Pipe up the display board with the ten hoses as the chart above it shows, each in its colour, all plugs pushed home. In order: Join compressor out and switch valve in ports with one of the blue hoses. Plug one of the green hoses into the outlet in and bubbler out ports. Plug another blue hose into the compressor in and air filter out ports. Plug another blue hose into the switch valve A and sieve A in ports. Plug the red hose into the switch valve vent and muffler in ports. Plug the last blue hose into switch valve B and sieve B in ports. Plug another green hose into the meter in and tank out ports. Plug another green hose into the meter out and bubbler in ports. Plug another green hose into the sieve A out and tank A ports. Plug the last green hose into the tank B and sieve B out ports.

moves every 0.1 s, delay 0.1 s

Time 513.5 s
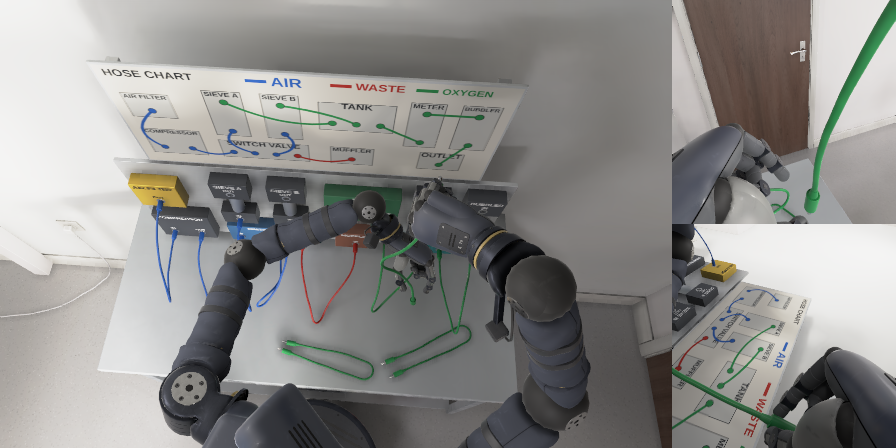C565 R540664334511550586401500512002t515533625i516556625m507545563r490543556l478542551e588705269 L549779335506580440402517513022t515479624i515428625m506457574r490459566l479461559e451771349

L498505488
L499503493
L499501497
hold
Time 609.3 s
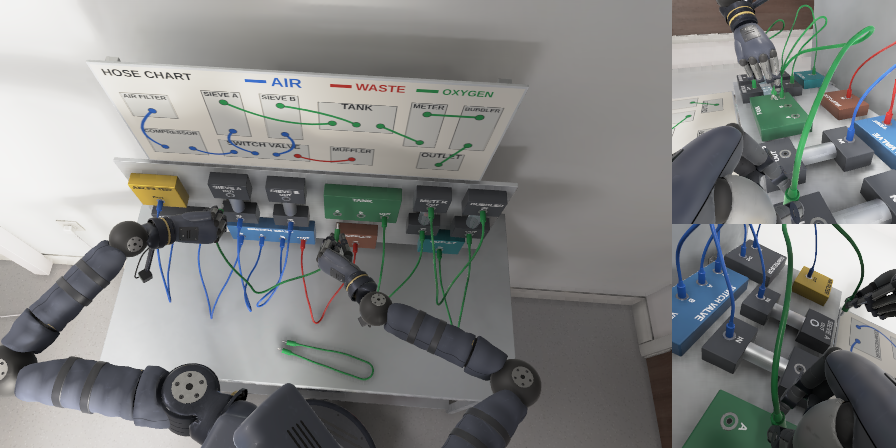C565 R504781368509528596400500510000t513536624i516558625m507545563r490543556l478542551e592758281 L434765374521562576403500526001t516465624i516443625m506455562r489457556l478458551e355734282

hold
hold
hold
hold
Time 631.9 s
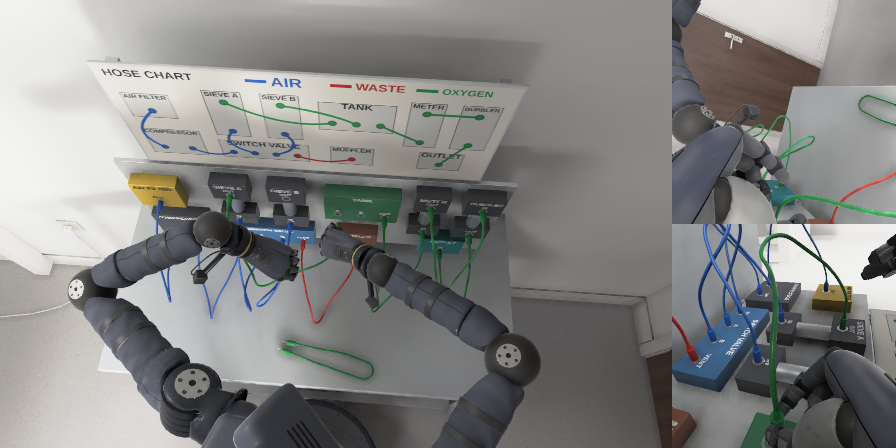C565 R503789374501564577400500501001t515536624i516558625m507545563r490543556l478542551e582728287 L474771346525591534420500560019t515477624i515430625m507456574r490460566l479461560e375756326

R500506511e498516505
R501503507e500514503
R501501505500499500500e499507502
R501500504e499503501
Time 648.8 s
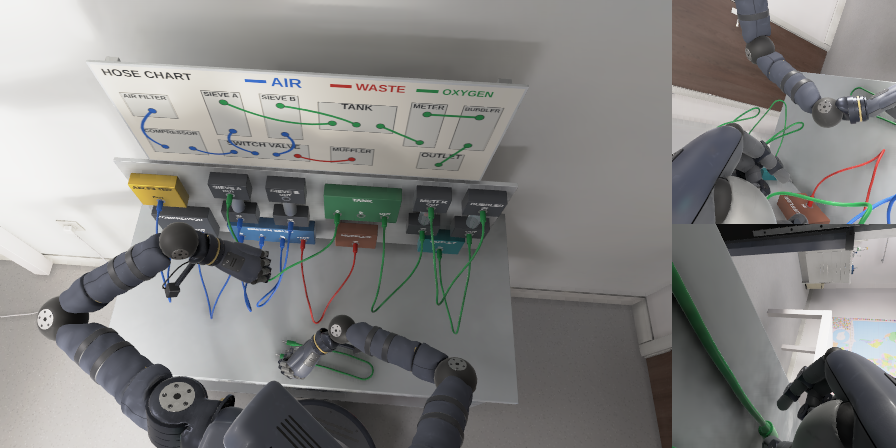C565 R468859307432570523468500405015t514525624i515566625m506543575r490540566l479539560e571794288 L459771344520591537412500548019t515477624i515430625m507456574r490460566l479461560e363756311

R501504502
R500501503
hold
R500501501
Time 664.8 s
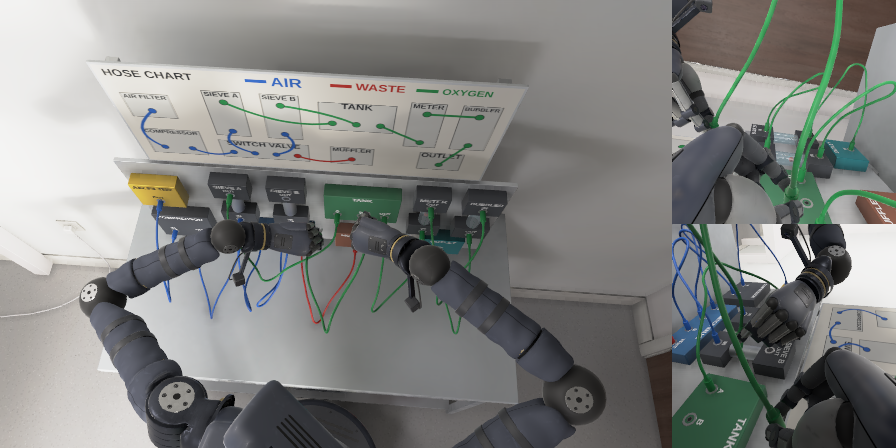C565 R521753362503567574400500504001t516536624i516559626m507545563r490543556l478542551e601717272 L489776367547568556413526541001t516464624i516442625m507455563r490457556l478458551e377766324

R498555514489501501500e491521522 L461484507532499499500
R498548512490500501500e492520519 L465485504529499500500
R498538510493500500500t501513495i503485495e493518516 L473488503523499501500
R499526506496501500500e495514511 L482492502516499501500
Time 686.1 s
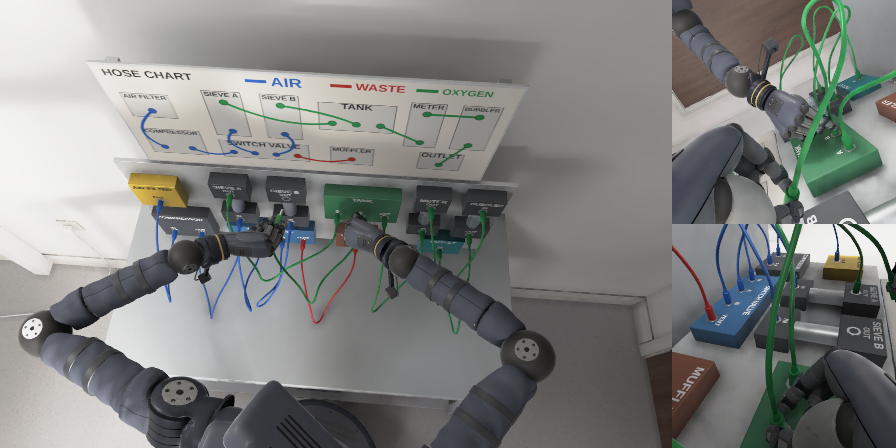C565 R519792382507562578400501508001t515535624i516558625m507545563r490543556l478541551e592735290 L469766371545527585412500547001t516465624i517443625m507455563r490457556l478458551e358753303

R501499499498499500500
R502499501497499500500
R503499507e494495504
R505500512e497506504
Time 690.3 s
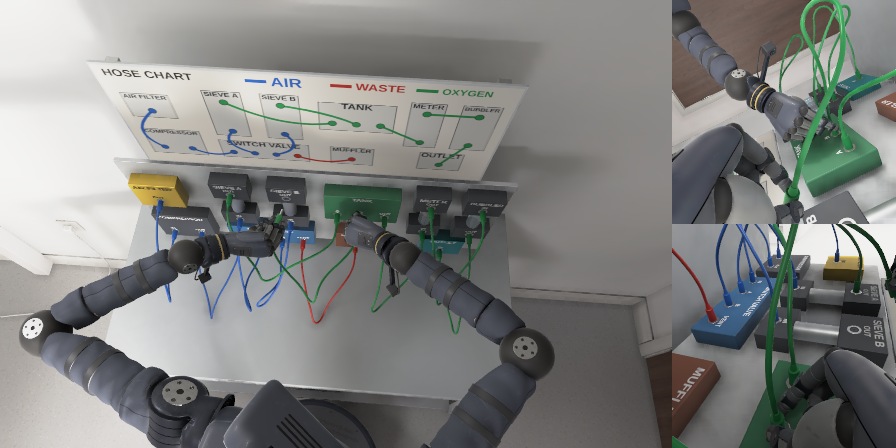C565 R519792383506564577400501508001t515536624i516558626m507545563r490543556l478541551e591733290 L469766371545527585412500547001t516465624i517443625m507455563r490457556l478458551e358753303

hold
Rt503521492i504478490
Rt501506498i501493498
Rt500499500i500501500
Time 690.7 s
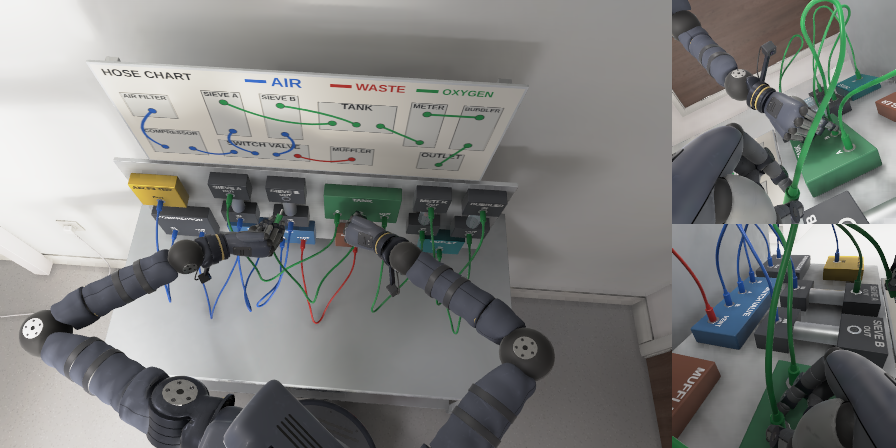C565 R519792383506564577400501508001t515536624i516558626m507545563r490543556l478541551e591733290 L469766371545527585412500547001t516465624i517443625m507455563r490457556l478458551e358753303

Rt500498500i499502500 L500499499
Rt500497500i499503500
Rt500496500i499504500m500500501
Rt500490500i499510499m500501503r500499502l501498503
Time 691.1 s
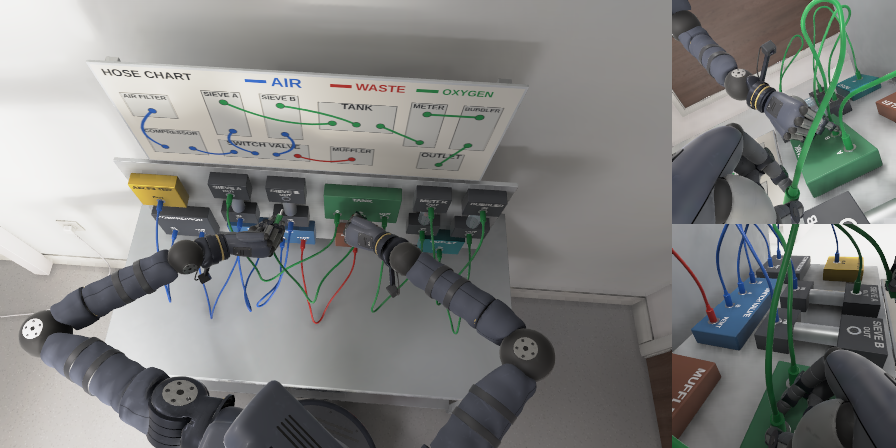C565 R519792382506564577400501507006t515533624i515561626m507545563r490543556l478541551e591733290 L469766371545527585412500547001t516465624i517443625m507455563r490457556l478458551e358753303

Ri500508499m500499507r500498506l500498505
Ri500505500m499499504r500499504
Rm499498505r500497504
Rm500499504r500498504l501500502 Lt502472488
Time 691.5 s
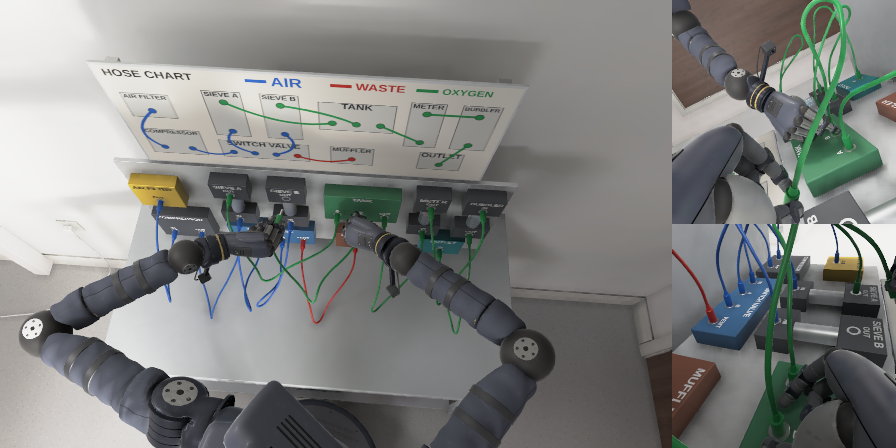C565 R519792382506564577400501507019t515523624i515570625m506544569r490541561l478539556e591733290 L469766371545527585412500547001t516465624i517443625m507455563r490457556l478458551e358753303

Rm500499504
R500499500m500500502l501500502
R500497498m500501502r500501502l500500502
R500493496
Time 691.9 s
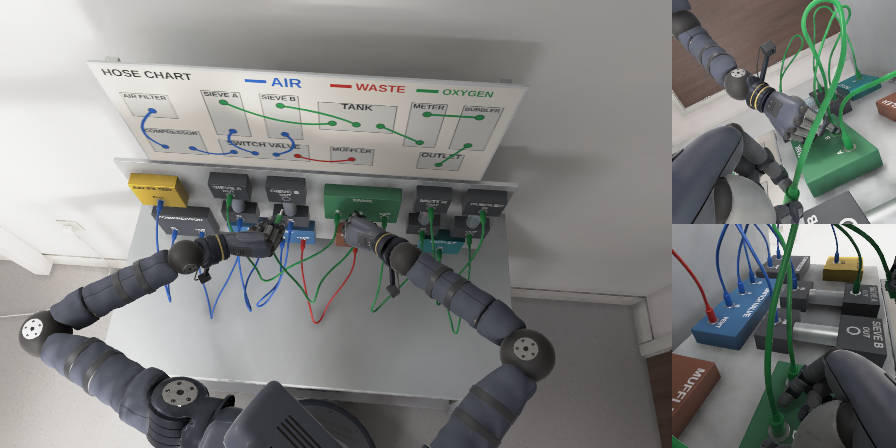C565 R519791382506564577400501507019t514523624i515571626m506543573r490539564l479539558e591733290 L469766371545527585412500547001t516465624i517443625m507455563r490457556l478458551e358753302

R500486494l500500501
R501480490
R504474485
R507470480499500501500 L501500499
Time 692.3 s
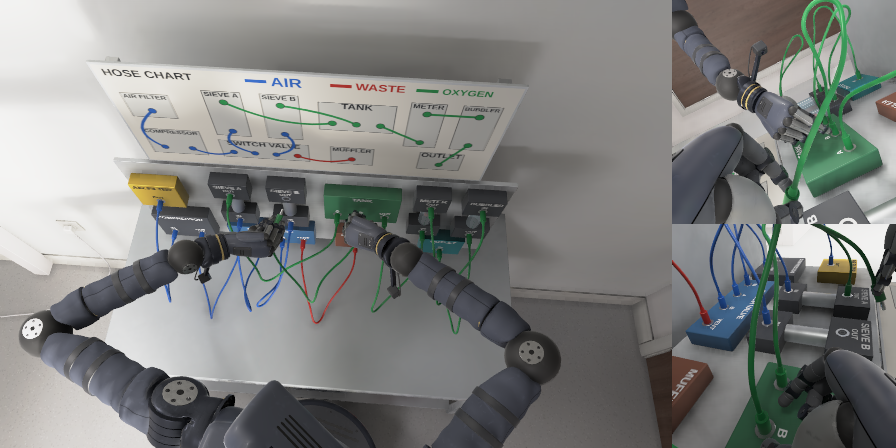C565 R519784379506564577400501507020t514523624i515571626m506544574r490540566l479539559e594729286 L469766371545527585412500547001t516465624i517443625m507455563r490457556l478458551e358753303

R512470472498500501500 L503500498497500502500
R517472464496501500500e520481468 L504501497493499503500
R522475456495501500500e523484461 L506501497488496505500
R526480450493501501500e526491454 L507501497484493507500
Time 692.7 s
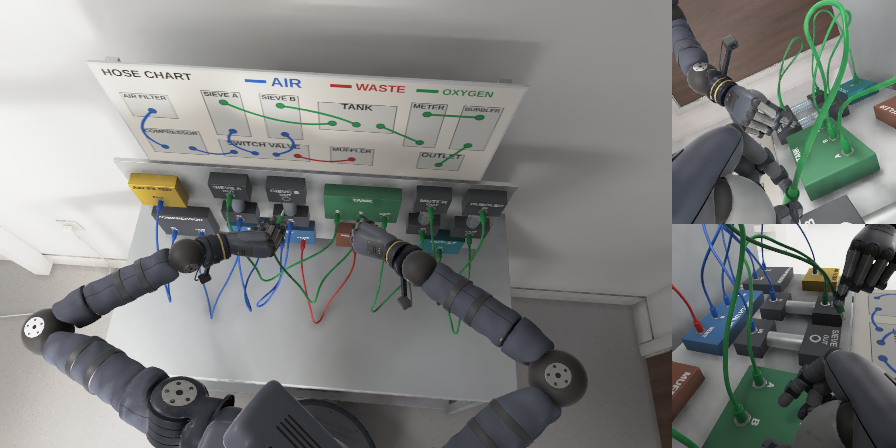C565 R524773368506566575400500508020t514523624i515571626m506544574r490540566l479539559e600723277 L469766370544532584412501547001t515465624i517443625m507455563r490457556l478458551e358754304

R528483446492501501500 L505499499481489508500
R529484445492502501500 L503496502481485508500
R530485444491502501500 L500493505484482506500
R530485444491501501500 L498493506488483504500
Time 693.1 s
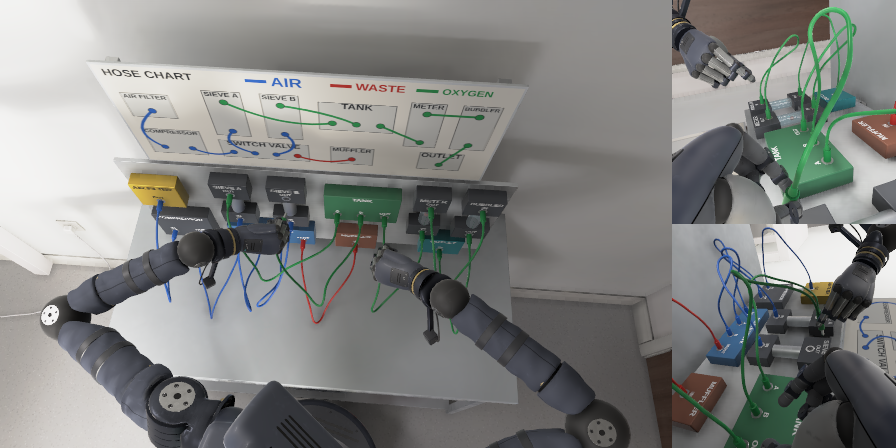C565 R536765346507573568401500510020t514523624i515571626m506544574r490540566l479539559e611722256 L471767370527557577405501532001t515465624i517443625m507455563r490457556l478458551e365757313

R529485444491501501500e514514444 L498494504492487503500
R529485444491501501500e509515444 L498495502496491502500
R529485444491501501500 Lt504472488i505529485
R529485444491502501500 L499499500499499500500
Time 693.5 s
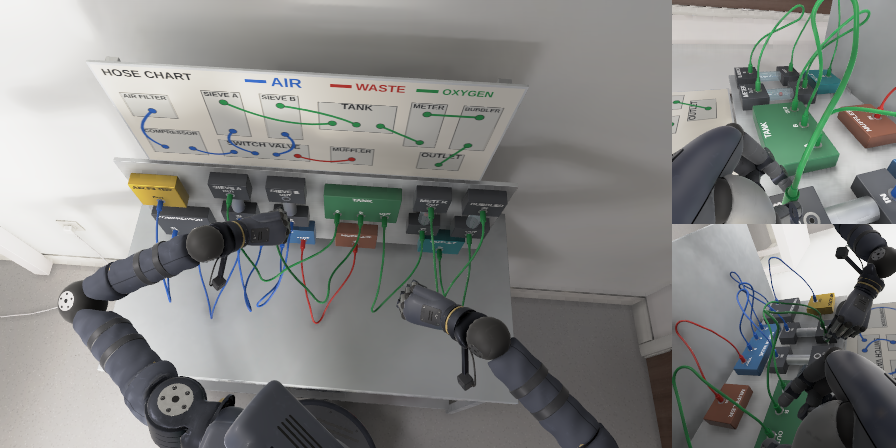C565 R549759321507581559401500512020t515523624i515571626m506544574r490540566l479539559e618728231 L470765372509568573401500513001t515465624i517443625m507455563r490457556l478458551e371758320

R530485444490502501500
R529486446491501501500 L500500501500500500500
R526487452492501501500
R522489460493501500500
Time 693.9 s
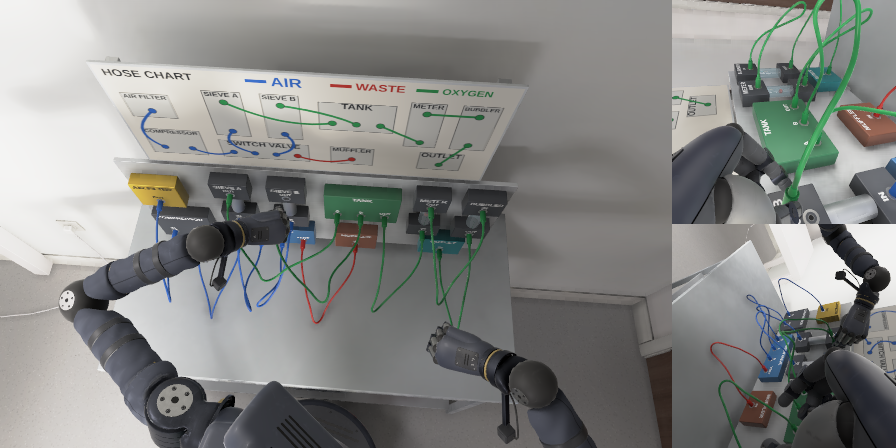C565 R563753294506587548401499514020t515523624i515571626m506544574r490540566l479539559e617743207 L469764372509568573401500512001t515465624i516443625m507455563r490457556l478458551e371758321

R516492471494501500500
R510495482496501500500
R505498492
R502499498498500500500
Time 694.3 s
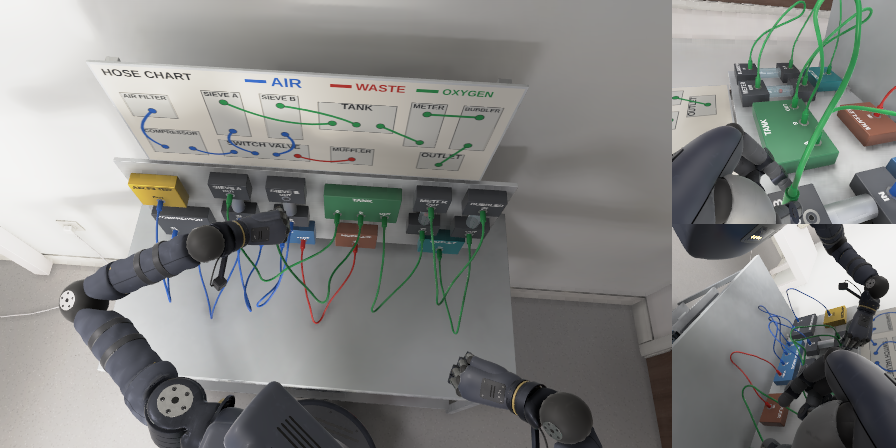C565 R568750283507590543401500515020t515523624i515571626m506544574r490540566l479539559e616747202 L469764372509568573401500512001t515465624i516443625m507455563r490457556l478458551e371758321

hold
R500500501
hold
hold
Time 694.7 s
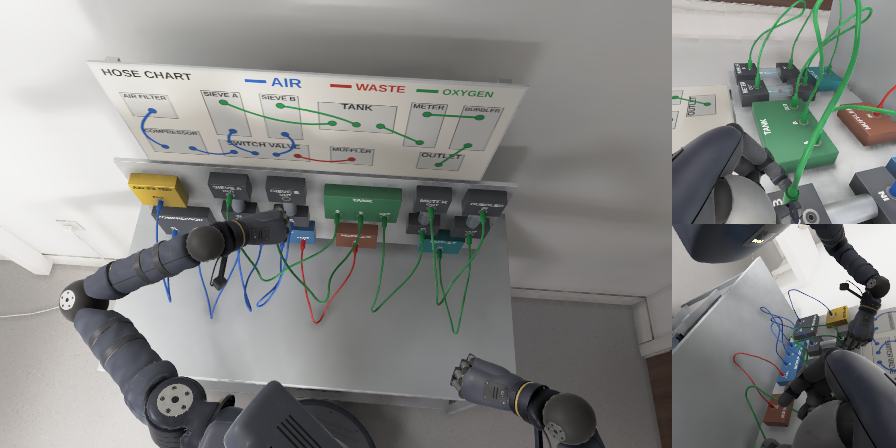C565 R569750283507591541401500515020t515523624i515571626m506544574r490540566l479539559e616747202 L469764372508568573401500512001t515465624i516443625m507455563r490457556l478458551e371758321

R499501500
hold
hold
hold
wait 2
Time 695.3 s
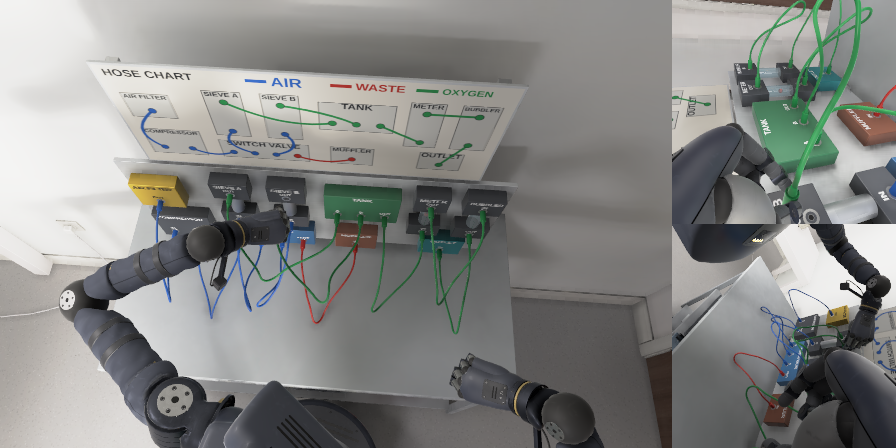C565 R569750283507591541401500515020t515523624i515571626m506544574r490540566l479539559e616747202 L469764372509568573401500512001t515465624i516443625m507455563r490457556l478458551e371758321

hold
hold
hold
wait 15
L501505503
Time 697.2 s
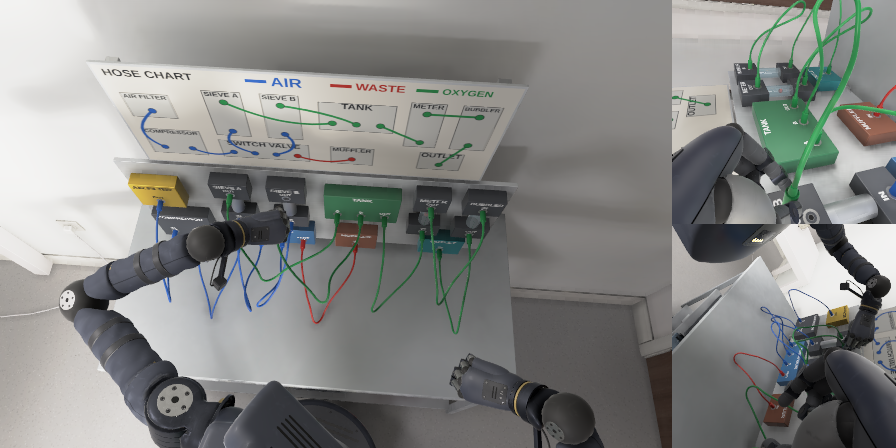C565 R569750283507591541401500515020t515523624i515571626m506544574r490540566l479539559e616747202 L469764372509568573401500512001t516465624i516443625m507455563r490457556l478458551e371758321

L502510506499500500500
L503516510498500500500
R500500501 L504519513498500500500
L504518514498500500500
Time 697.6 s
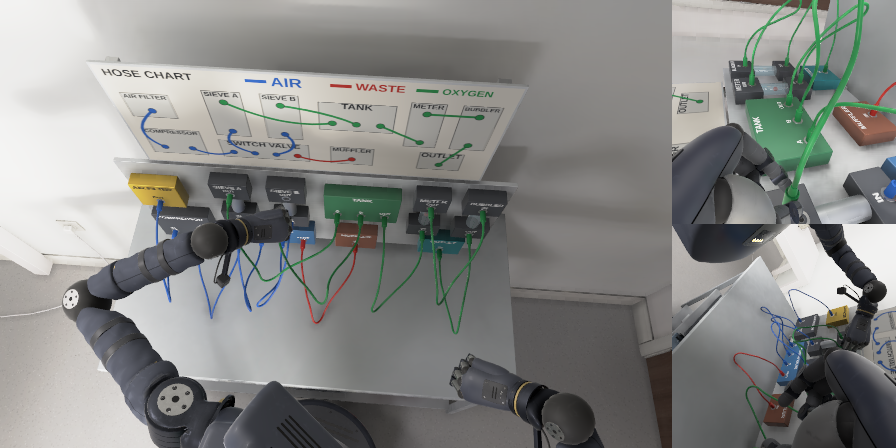C565 R569750283507591541401500515020t515523624i515571626m506544574r490540566l479539559e616747202 L470770375508569571401500512001t516465624i516443625m507455563r490457556l478458551e372759321

L503513513e505502504
L501507511
L501503508500500500500
L500501505
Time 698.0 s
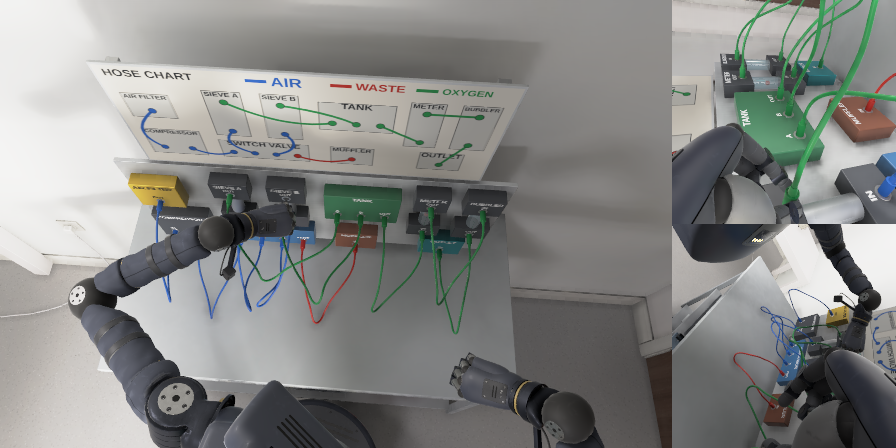C565 R569750283507591541401500515020t515523624i515571626m506544574r490540566l479539559e616747202 L472775381508571570401500511001t516465624i516443625m507455563r490457556l478458551e374761323

L500500504
L500499503
hold
hold
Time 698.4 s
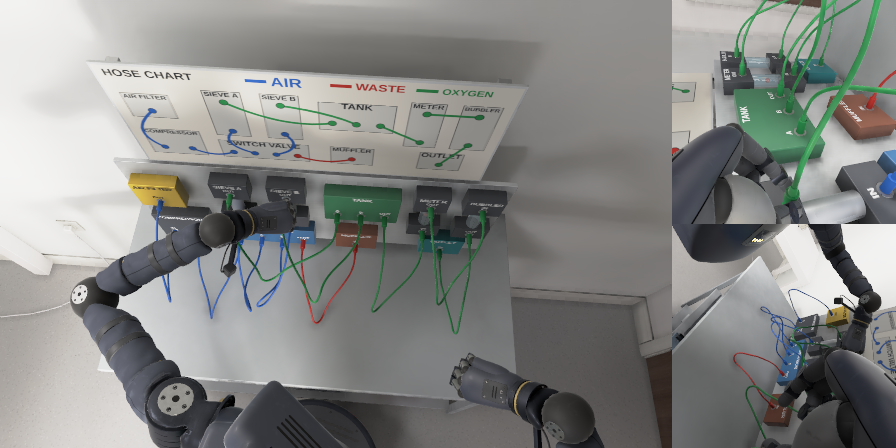C565 R569750283507591541401500515020t515523624i515571626m506544574r490540566l479539559e616747202 L472774382508571570401500511001t516465624i516443625m507455563r490457556l478458551e374761323

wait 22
Lt505472487i506528485
hold
hold
hold
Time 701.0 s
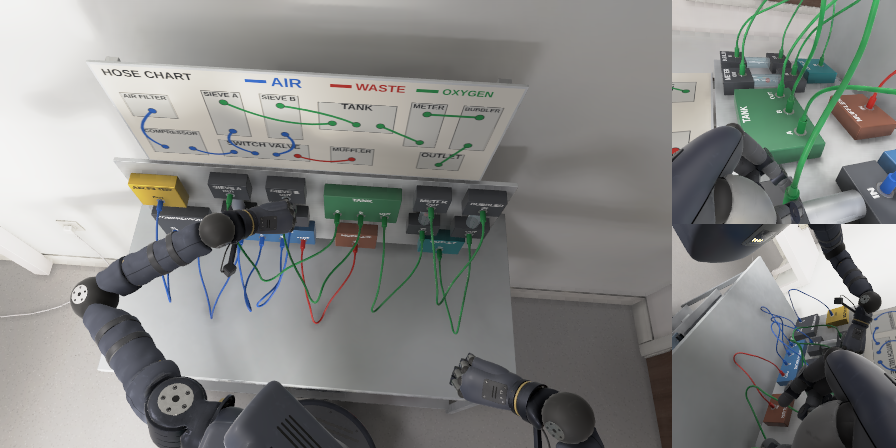C565 R569750283507591541401500515020t515523624i515571626m506544574r490540566l479539559e616747202 L472774382508571570401500511001t517465624i516443625m507455563r490457556l478458551e374761323

hold
Lt502472488
hold
hold
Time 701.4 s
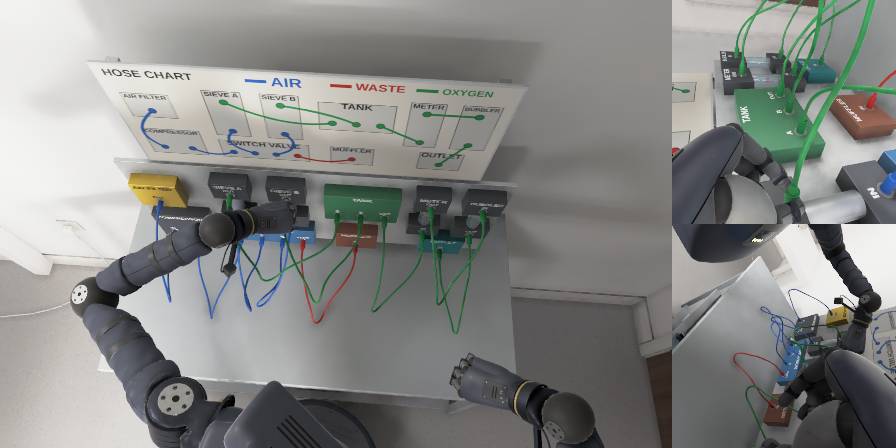C565 R569750283507591541401500515020t515523624i515571626m506544574r490540566l479539559e616747202 L472774382508571570401500511001t518465624i516443625m507455563r490457556l478458551e374761323

hold
L500500501
L500500502t501472487
L500500503
L500500503
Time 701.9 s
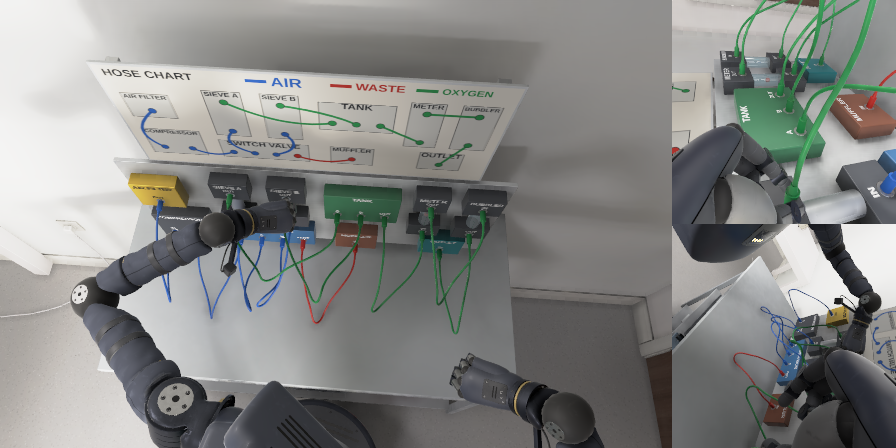C565 R569750283507591541401500515020t515523624i515571626m506544574r490540566l479539559e616747202 L472775382508571570401500511001t518465624i516443625m507455563r490457556l478458551e374761324

L500500504
L500500504
hold
Lt500472488
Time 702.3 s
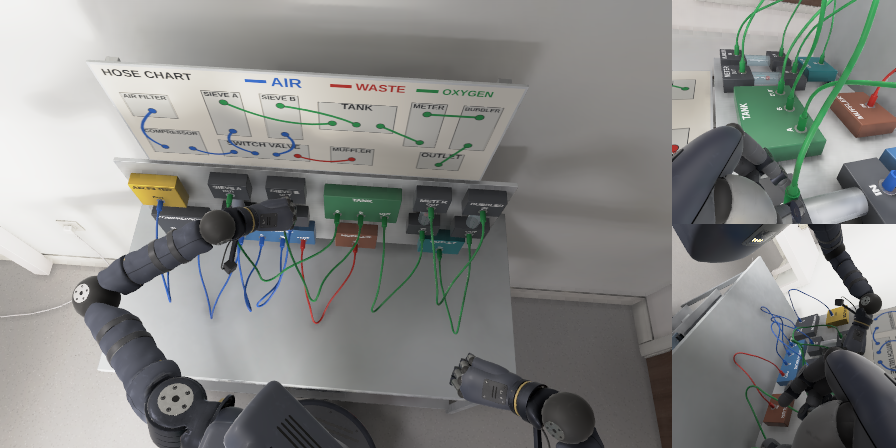C565 R569750283507591541401500515020t515523624i515571626m506544574r490540566l479539559e616747202 L472775384508571570401500512001t518465624i516443625m507455563r490457556l478458551e375762324

hold
hold
L500500499
L500500497
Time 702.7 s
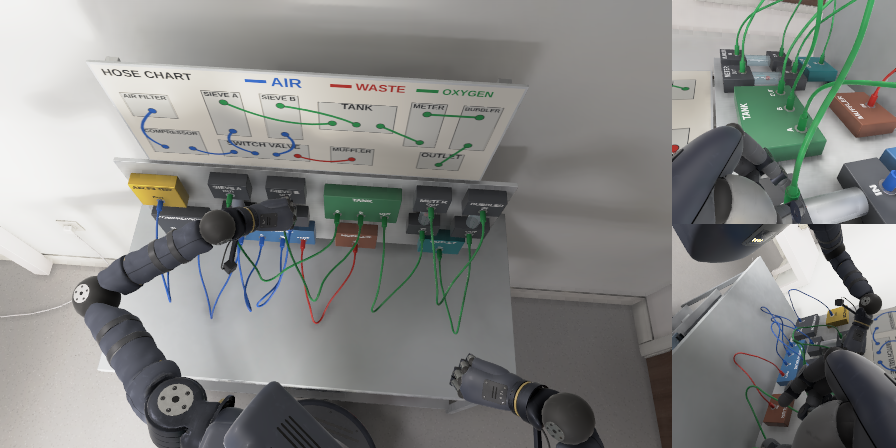C565 R569750283507591541401500515020t515523624i515571626m506544574r490540566l479539559e616747202 L472774384508571570401500511001t517465624i516443625m507455563r490457556l478458551e375762324

L500500497
L499500497
hold
hold
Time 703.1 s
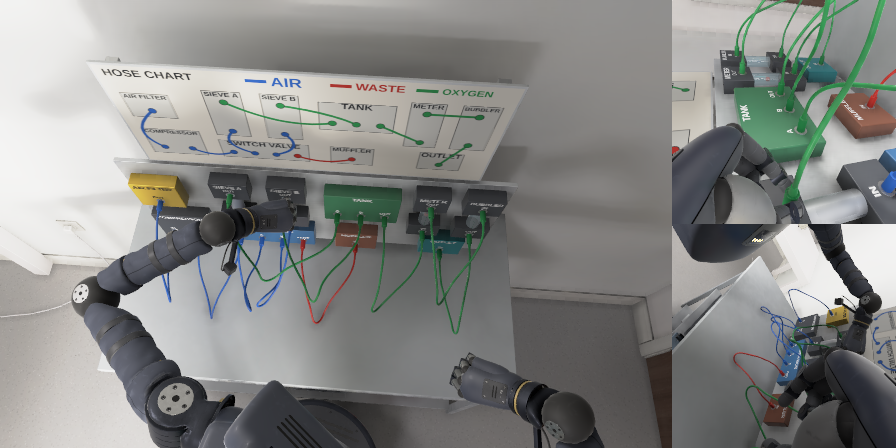C565 R569750283507591541401500515020t515523624i515571626m506544574r490540566l479539559e616747202 L472775382508571570401500511001t516465624i516443625m507455563r490457556l478458551e374762324

hold
hold
hold
L500499500
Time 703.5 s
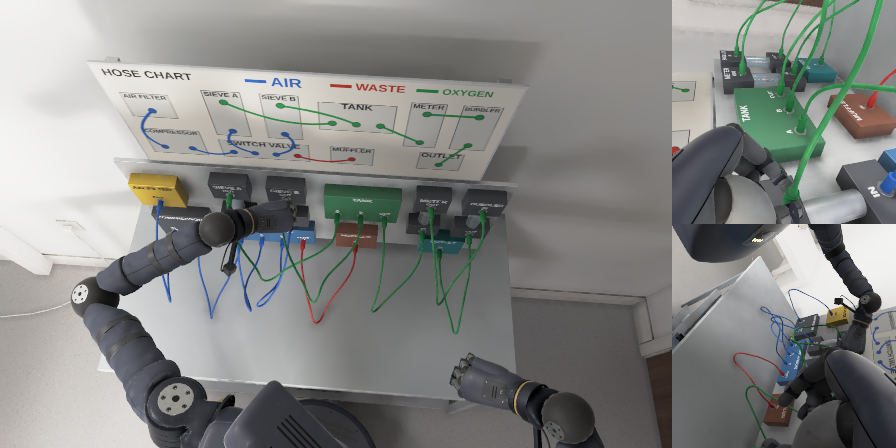C565 R569750283507591541401500515020t515523624i515571626m506544574r490540566l479539559e616747202 L472775382508571570401500511001t516465624i516443625m507455563r490457556l478458551e374762324

hold
hold
hold
hold
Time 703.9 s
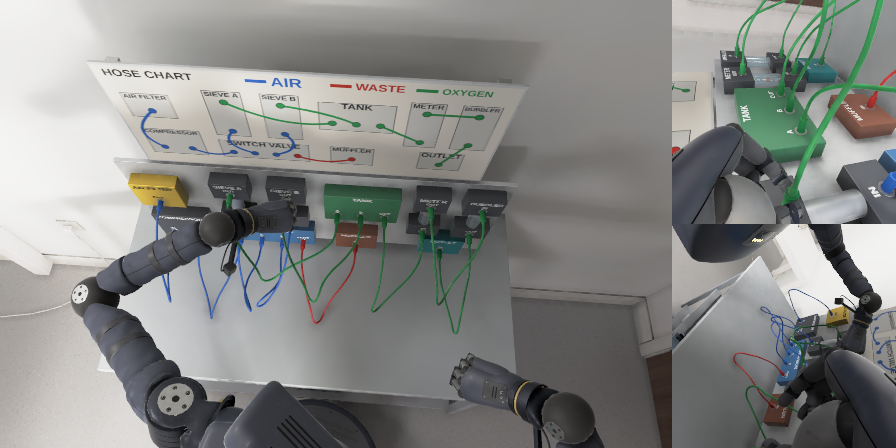C565 R569750283507591541401500515020t515523624i515571626m506544574r490540566l479539559e616747202 L472774382508571570401500511001t515465624i516443625m507455563r490457556l478458551e375761324

hold
hold
hold
hold
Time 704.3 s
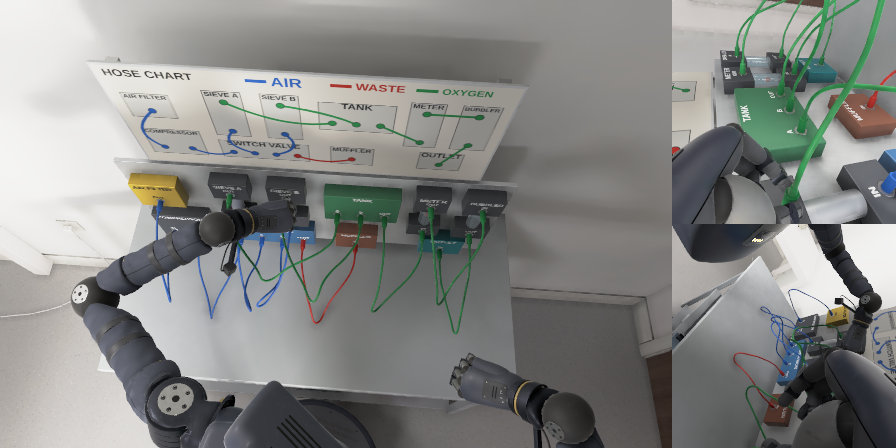C565 R569750283507591541401500515020t515523624i515571626m506544574r490540566l479539559e616747202 L472774382508571570401500511001t515465624i516443625m507455563r490457556l478458551e375761324

hold
hold
hold
L500500500
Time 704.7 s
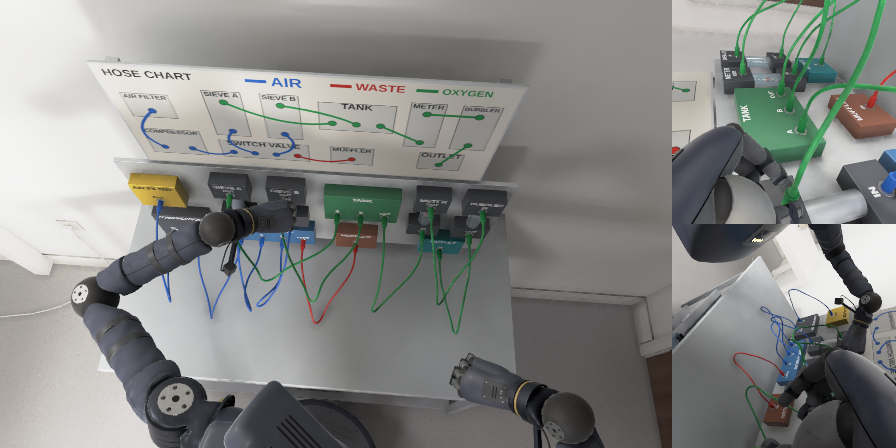C565 R569750283507591541401500515020t515523624i515571626m506544574r490540566l479539559e616747202 L472774382508571570401500511001t515465624i516443625m507455563r490457556l478458551e374761324

hold
hold
hold
hold
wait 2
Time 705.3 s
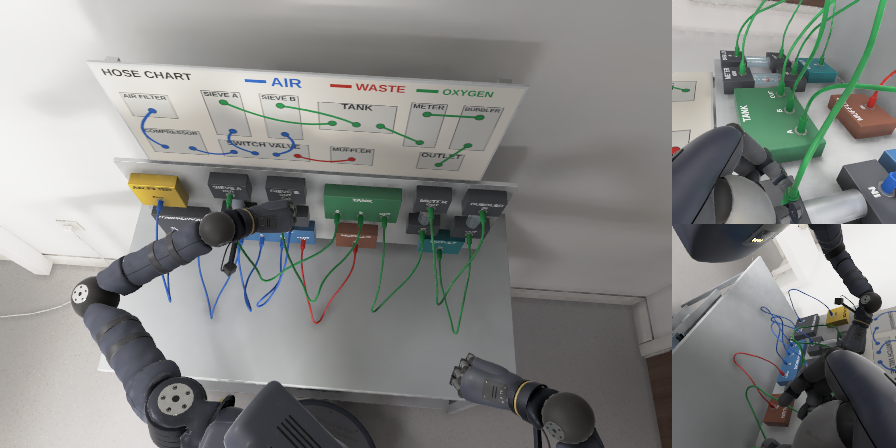C565 R569750283507591541401500515020t515523624i515571626m506544574r490540566l479539559e616747202 L472774382508571570401500511001t515465624i516443625m507455563r490457556l478458551e375762324

hold
hold
hold
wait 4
Lt504471487
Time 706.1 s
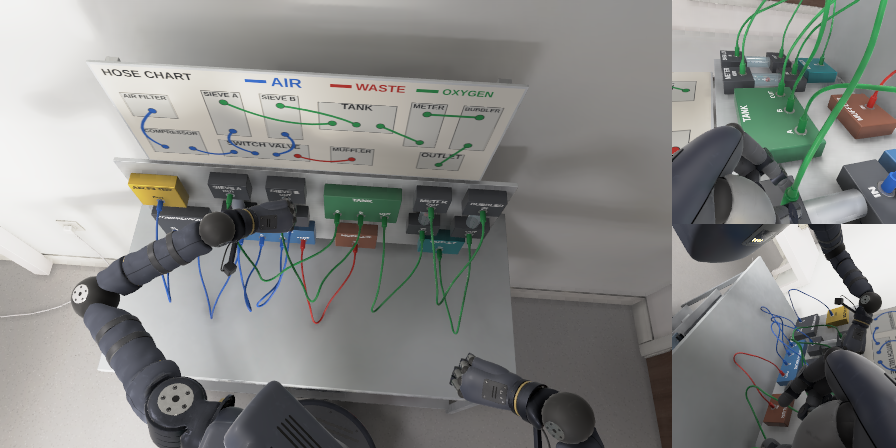C565 R569750283507591541401500515020t515523624i515571626m506544574r490540566l479539559e616747202 L472774382508571570401500511001t514465624i516443625m507455563r490457556l478458551e375762324

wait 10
Lt505471487i505527486
hold
hold
hold
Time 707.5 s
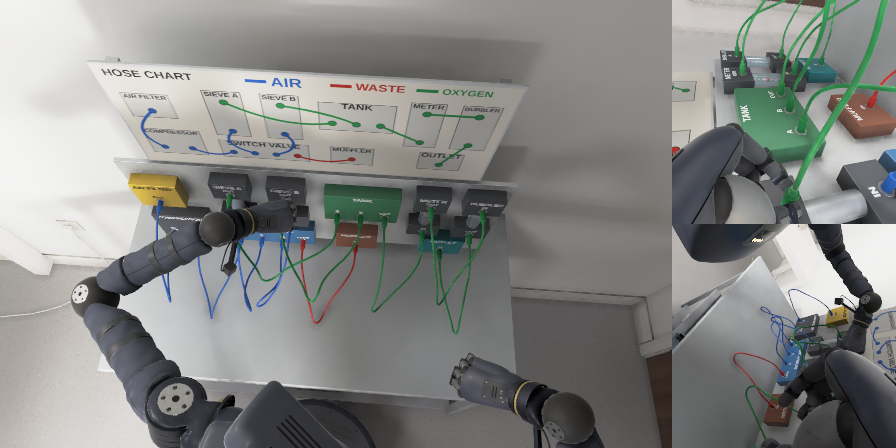C565 R569750283507591541401500515020t515523624i515571626m506544574r490540566l479539559e616747202 L472774382508571570401500511001t514465624i517443625m507455563r490457556l478458551e375762324

L499501500
L498502500
hold
hold
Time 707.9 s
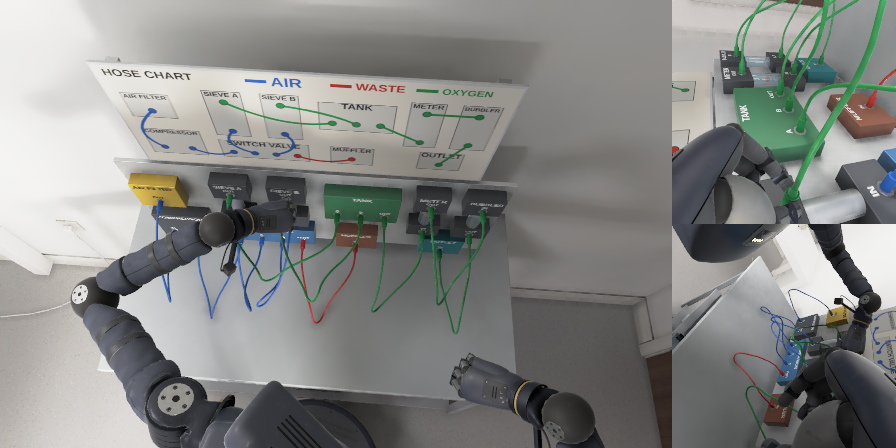C565 R569750283507591541401500515020t515523624i515571626m506544574r490540566l479539559e616747202 L471775382508571570401500511001t514465624i517443625m507455563r490457556l478458551e374762323

L500500501
L501500503t506471487
L501500504
L500499504
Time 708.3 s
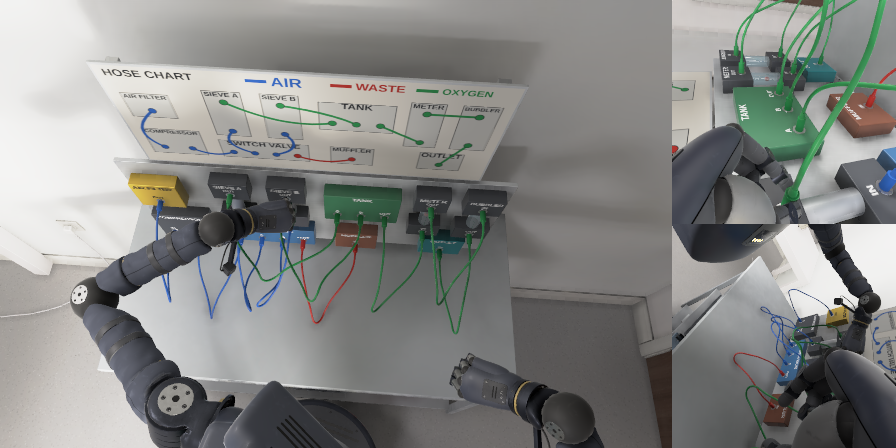C565 R569750283507591541401500515020t515523624i515571626m506544574r490540566l479539559e616747202 L471775383508571570401500511001t515465624i517443625m507455563r490457556l478458551e374762323

hold
hold
hold
hold
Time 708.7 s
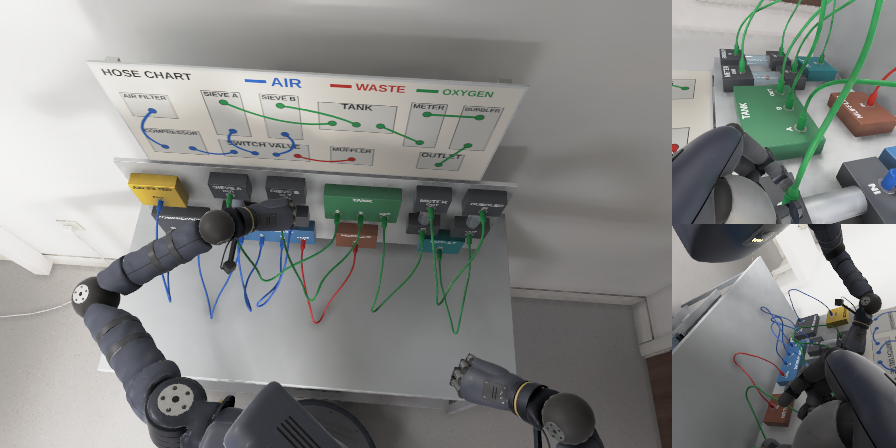C565 R569750283507591541401500515020t515523624i515571626m506544574r490540566l479539559e616747202 L471775384508571570401500511001t516465624i517443625m507455563r490457556l478458551e375762324

hold
hold
hold
hold
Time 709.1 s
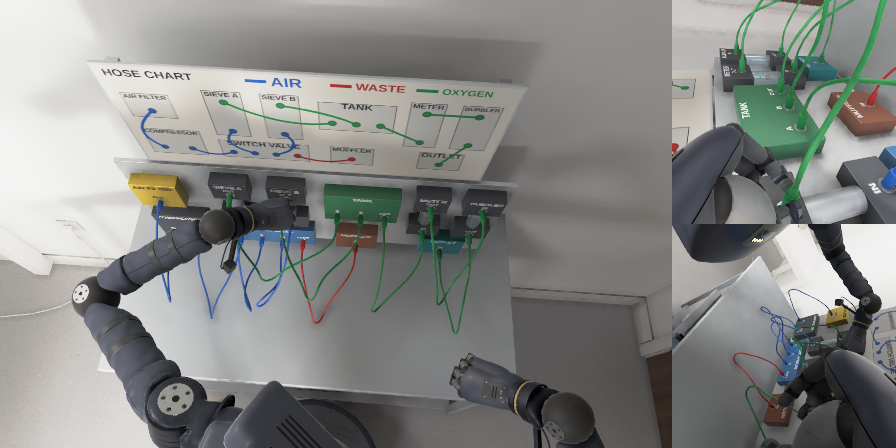C565 R569750283507591541401500515020t515523624i515571626m506544574r490540566l479539559e616747202 L471775384508570570401500511001t516465624i517443625m507455563r490457556l478458551e375762324

hold
hold
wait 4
Lt506471486i504527486
hold
